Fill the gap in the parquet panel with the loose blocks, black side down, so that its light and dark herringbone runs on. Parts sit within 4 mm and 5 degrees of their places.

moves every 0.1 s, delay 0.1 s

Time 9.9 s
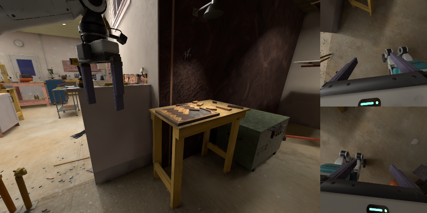C515 R609532233500600500586500449128e593488163 L459524338500600500586500449128e412488289 E531516

hold
R500498500 L500498500
R500494500e500494500 L500494500e500494500
R500489500e500488500 L500489500e499488500
R500484500e500482500 L500484500e499483500
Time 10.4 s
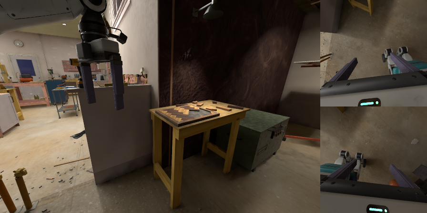C515 R609532233500600500586500449128e593489163 L459523338500600500586500449128e412489289 E531516

R500479500e500480500 L500479500e501480500
R500474500e499478501 L500474500e503478500
R500475500e499478502 L500475500e503478500
R500478500e500479501 L500478500e501479500
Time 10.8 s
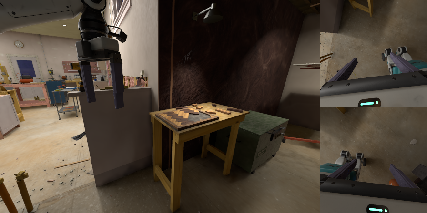C515 R609530233500600500586500449128e593489164 L459522338500600500586500449128e412489289 E531516

R500480500e500480500 L500480500e500480500
R500482500e501481500 L500482500e499481500
R500481500e500481500 L500481500e500480500
R500481500e500480500 L500481500e500480500
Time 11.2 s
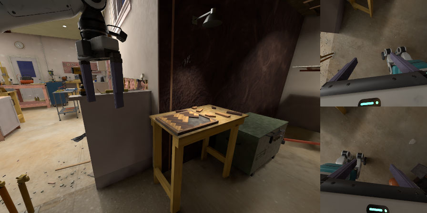C515 R609530233500600500586500449128e593489164 L459522338500600500586500449128e413489289 E531516

R500480500e500480500 L500480500e500480500
R500480500e500480500 L500480500e500480500
R500480500e500480500 L500480500e500480500
R500481500e500480500 L500480500e500480500
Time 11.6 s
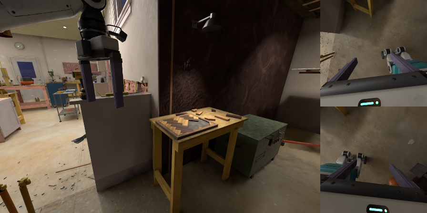C515 R609530233500600500586500449128e593489164 L459522338500600500586500449128e413489289 E531516

R500481500e500480499 L500481500e499480500
R500481500e500480499 L500481500e499480500
R500480500e500480500 L500480500e500480500
R500480500e500480500 L500480500e500480500
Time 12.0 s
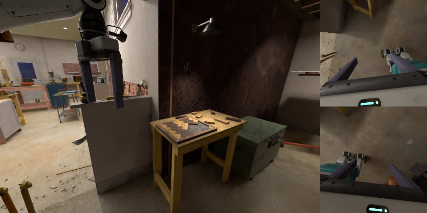C515 R609531233500600500586500449128e593489164 L459522338500600500586500449128e412489289 E531516

R500481500e501480499 L500482500e499480500
R500485500e502481498 L500485500e497481501
R500490500e501487498 L500490500e497487501
hold
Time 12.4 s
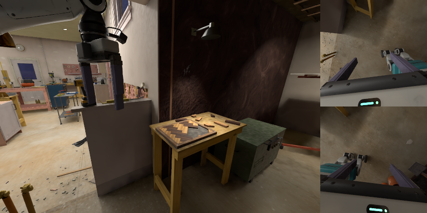C515 R609532233500600500586500449128e593489163 L459524338500600500586500449128e412489289 E531516

hold
hold
L500499500
hold
hold
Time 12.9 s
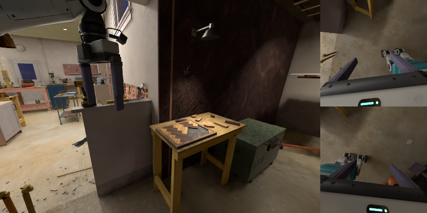C515 R609532233500600500586500449128e593488163 L459524338500600500586500449128e412489289 E531516

B503500500
B507500499
B512500498
B517500498
B523500497
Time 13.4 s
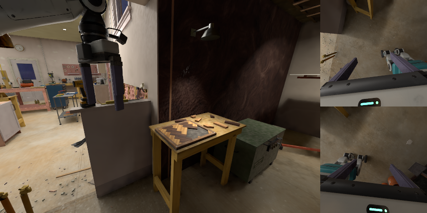C515 R609532233500600500586500449128e593488163 L459524338500600500586500449128e412489289 E531516

B528500497
B532500496
B536500495
B540500495
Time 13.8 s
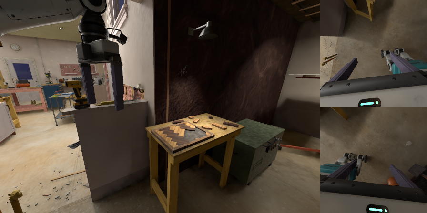C515 R609532233500600500586500449128e593488163 L459524338500600500586500449128e412489289 E531516

B545500494
B549499494
B553499493
B556500493
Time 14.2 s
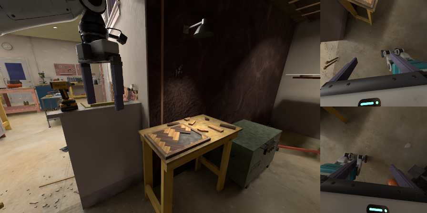C515 R609532233500600500586500449128e593488163 L459524338500600500586500449128e412489289 E531516

B559500493
B562500492
B564499492
B567499491
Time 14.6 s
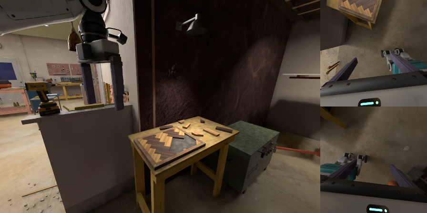C515 R609532233500600500586500449128e593488163 L459524338500600500586500449128e412489289 E531516

B569499491
B570500491
B571500491
B573499491
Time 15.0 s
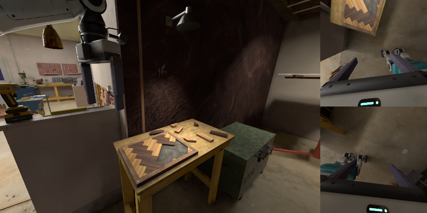C515 R609532233500600500586500449128e593488163 L459524338500600500586500449128e412489289 E531516

B574499491
B574499491
B573500491
B573500490
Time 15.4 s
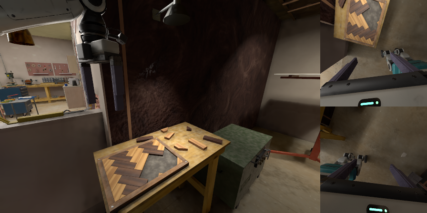C515 R609532233500600500586500449128e593488163 L459524338500600500586500449128e411488289 E531516

B572499490
B571499491
B569499492
B568500492
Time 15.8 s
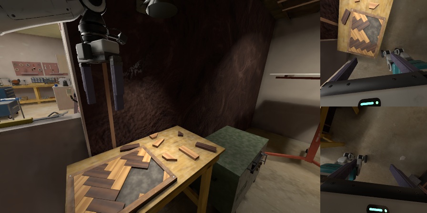C515 R609532233500600500586500449128e593488163 L459524338500600500586500449128e412488289 E531516

B566500491
B563500492
B560499492
B557499493
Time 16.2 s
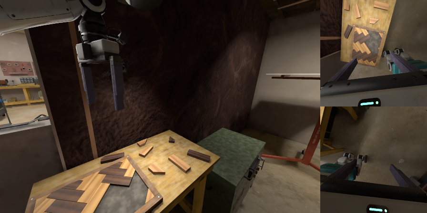C516 R609532233500600500586500449128e593488163 L459524338500600500586500449128e412488289 E531516

B554500493
B551500494
B547500494
B542500494
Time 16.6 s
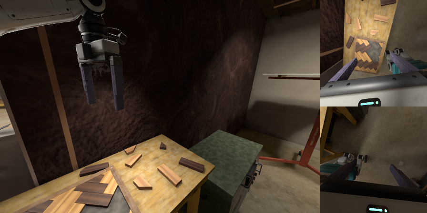C515 R609532233500600500586500449128e593488163 L459524338500600500586500449128e412488289 E531516

B538500495
B534499496
B529499497
B524500497
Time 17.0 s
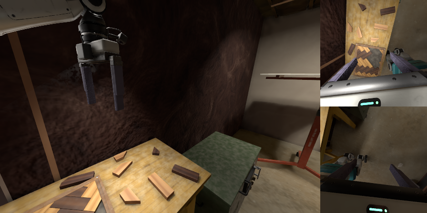C515 R609532233500600500586500449128e593488163 L459524338500600500586500449128e412488289 E531516

B519500497
B515500498
B510500499
hold
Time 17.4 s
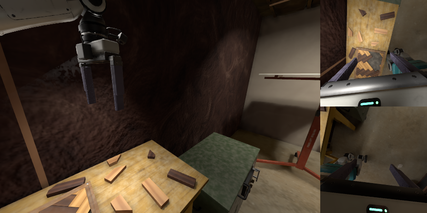C515 R609532233500600500586500449128e593488163 L459524338500600500586500449128e412488289 E531516

B501500502
B501500508
B502500515
B503500522
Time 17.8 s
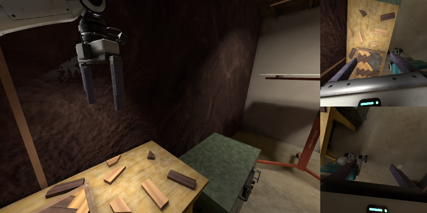C515 R609532233500600500586500449128e593488164 L459524338500600500586500449128e412489289 E531516

B504500529
R499500500 L499500500 B505500536
R499500501 L499500500 B506501543
B507501549
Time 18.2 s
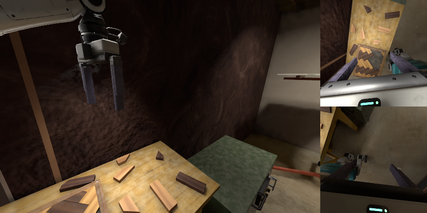C515 R609532233500600500586500449128e593488163 L459524338500600500586500449128e412489289 E531516

B507500554
B507500559
B508500564
R500500501 L499500500 B509501569
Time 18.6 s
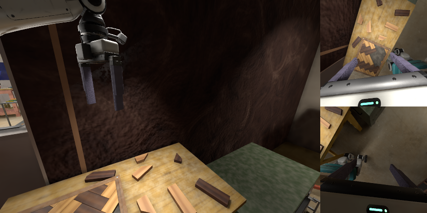C515 R608532233500600500586500449128e593488164 L459524338500600500586500449128e411489289 E531516

B510501573
B510501576
B510501578
B510501580
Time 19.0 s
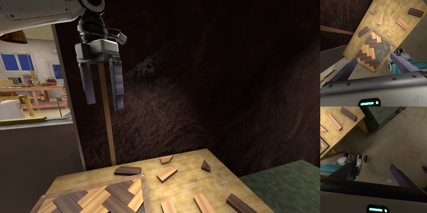C515 R609532233500600500586500449128e593488164 L458524338500600500586500449128e411489289 E531516

B511500581
B511500582
B511501583
B510501583
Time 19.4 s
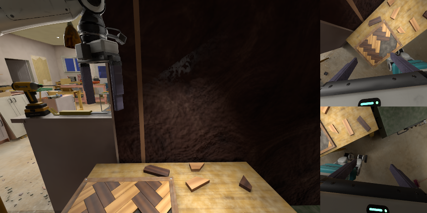C515 R609532233500600500586500449128e593488164 L458524338500600500586500449128e411489289 E531516

B510501581
B510501579
B510501577
B510500575
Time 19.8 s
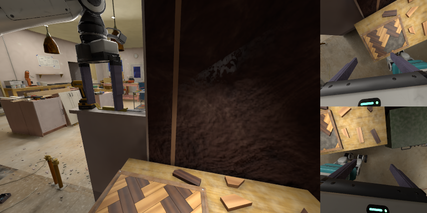C515 R609532233500600500586500449128e593488164 L458524338500600500586500449128e411489289 E531516

B510500571
B509501566
B508501562
B507500557
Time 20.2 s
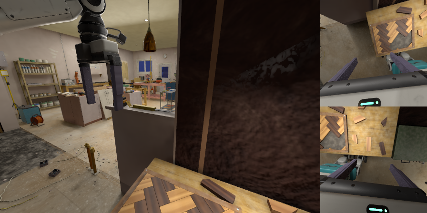C515 R609532233500600500586500449128e593488164 L458524338500600500586500449128e411489289 E531516

R500500499 B507500552
B506500546
B505500540
L500500500 B504500533
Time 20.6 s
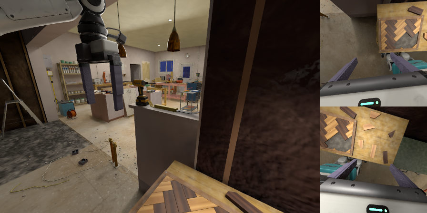C515 R609532233500600500586500449128e593488164 L458524338500600500586500449128e411489289 E531516

B503501526
R500500499 L501500500 B503500519
B502500512
R501500499 L502500500
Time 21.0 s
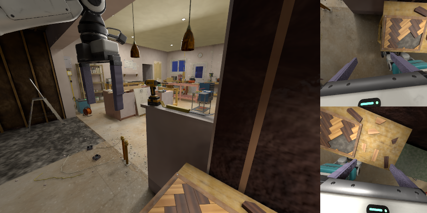C515 R609532233500600500586500449128e593488163 L459524338500600500586500449128e412489289 E531516

hold
hold
hold
hold
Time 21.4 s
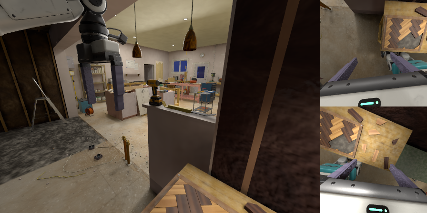C515 R609532233500600500586500449128e593488163 L459524338500600500586500449128e412488289 E531516

E493504
E471519
E439541
E406563
E384578
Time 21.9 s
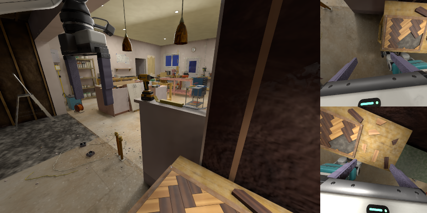C519 R607531244500600500591500458128e599486173 L448522333500600500591500458128e406487279 E525520

E377583
E388575
E415557
E450533
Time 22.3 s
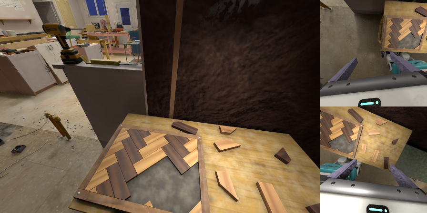C539 R586523295500600500600500507128e613479229 L403515295500600500600500507128e393480228 E496539

hold
hold
hold
hold
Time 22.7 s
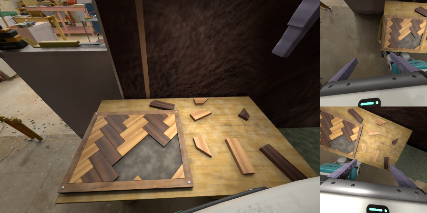C545 R574521310500600500597500524128e612477249 L394513279500600500597500524128e395477211 E486546

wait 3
R502500500500501500500
R505500501501502501500
R508500502501504502500
R513501503501506502500e506504494
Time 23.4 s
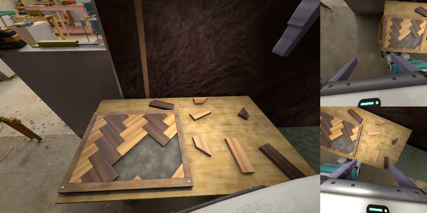C546 R575521310499600501597500523128e613477249 L394513278500600500597500524128e395477211 E486546

R517502504502508502500e507505491
R520502504503509503500e510509490
R524504503503510505500e512512489
R528506504502512505500e514513488
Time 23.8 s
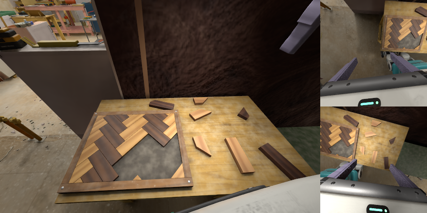C546 R582522312495600504599504512128e616480246 L394513278500600500597500524128e395477211 E486546

R530508504502514505500e515515489
R531511504502514506500e516518488
R533514504502515507500e516521488
R533518504501515508500e516523489
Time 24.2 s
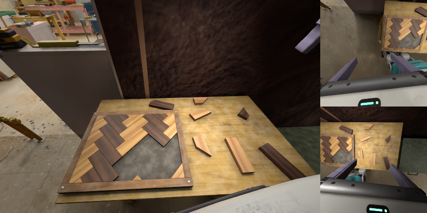C546 R595525313487599509599513492128e623488241 L394513278500600500597500524128e395477210 E486546

R532522503500515508500e516525491
R531527504499515508500e516527493
R529531505498515508500e516530496
R525535506498514508500e515531498
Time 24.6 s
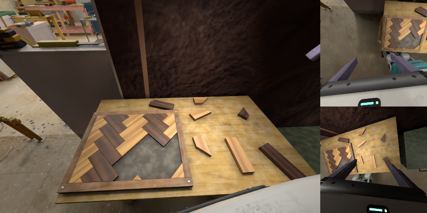C546 R609535315477596514592526470128e630499237 L394513278500600500597500524128e395477211 E486546

R521539507497513508500e513531500
R516542508496512507500e511531504
R510544509495511507500e510532508
R505544511494509506500e508530511
